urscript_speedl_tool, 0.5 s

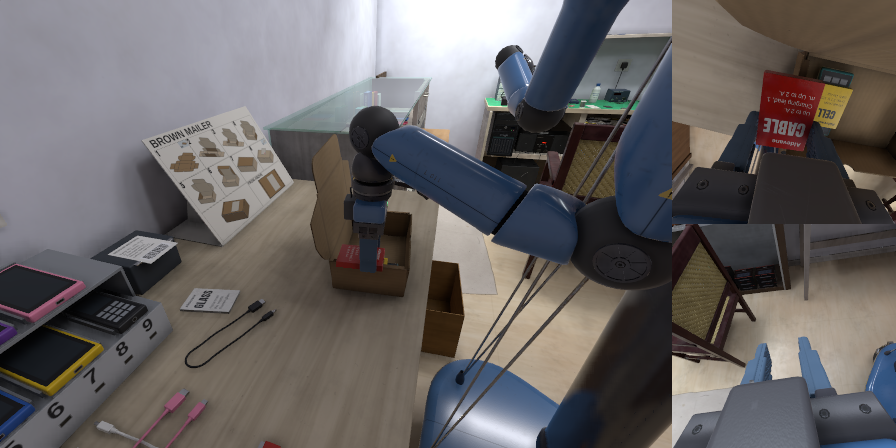R 701 208 1045, 76 62 -19, -23 0 -97, 34. L 52 345 470, 0 100 -1, 21 1 98, 56. Base. Camera 1266, -2 51 86, 100 3 0

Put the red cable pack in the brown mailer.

speedl(in_tool([0.000, 0.000, 0.000, 0.00, 0.00, 0.00]), a=5) # right
rq_move(162) # right
speedl(in_tool([-0.010, 0.210, 0.013, 0.00, 0.00, 0.01]), a=5) # left
rq_move(116) # left
set_base([0.000, 0.000, 0.000])
